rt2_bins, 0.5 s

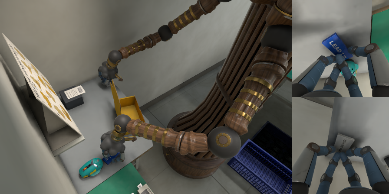R 797 -251 833, 32 -30 -90, 95 9 31, 15, tips 0 -34 178, 28 10 175, 9 1 176, -2 -9 176. L 784 344 828, 33 6 -94, -78 57 -24, 23, tips 0 44 178, 8 -11 178, -7 1 177, 13 6 170. Base. Camera 699 798 1808, -14 -65 -75, -99 14 6

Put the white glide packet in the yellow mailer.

0 115 140 152 128 128 128 255 128 128 128 128 128 128 128 128 128 128 128 128 128 140 151 128 128 128 233 128 127 128 126 128 127 128 128 126 128 129 126 128 128 128
